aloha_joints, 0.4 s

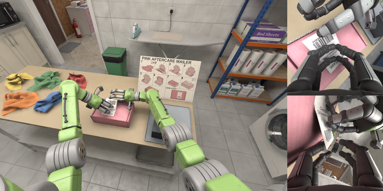R joints -16 32 28 22 104 -75 -94, 648 204 948, 16 97 -16, -34 21 92, 21, tips 19 -19 147, 18 18 147, -18 18 147, -18 -17 146. L joints 19 1 76 27 81 -127 80, 575 218 914, 17 -54 -82, -72 -64 27, 0, tips 18 7 146, 18 -6 146, -18 -2 143, -18 10 146. Torso joints 670. Base. Head 0 46. Camera 110 1 1518, 69 1 -72, 1 -100 0
[0.333, 0.010, 1.329, 0.466, 1.414, -2.223, 1.396, 0.00, 0.018, 0.007, 0.146, 0.018, -0.006, 0.146, -0.018, -0.002, 0.143, -0.018, 0.010, 0.146, -0.287, 0.565, 0.489, 0.391, 1.822, -1.314, -1.647, 0.17, 0.019, -0.019, 0.147, 0.018, 0.018, 0.147, -0.018, 0.018, 0.147, -0.018, -0.017, 0.146, 0.670, 0.000, 0.000, 0.000, 0.008, 0.807]

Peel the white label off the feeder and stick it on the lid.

[0.332, -0.002, 1.306, 0.481, 1.398, -2.197, 1.370, 0.00, 0.018, 0.004, 0.145, 0.018, -0.003, 0.145, -0.018, -0.004, 0.145, -0.018, 0.003, 0.144, -0.285, 0.572, 0.463, 0.433, 1.802, -1.284, -1.784, 0.15, 0.018, -0.018, 0.146, 0.018, 0.017, 0.147, -0.018, 0.018, 0.147, -0.018, -0.017, 0.146, 0.669, 0.000, 0.000, 0.000, 0.008, 0.807]
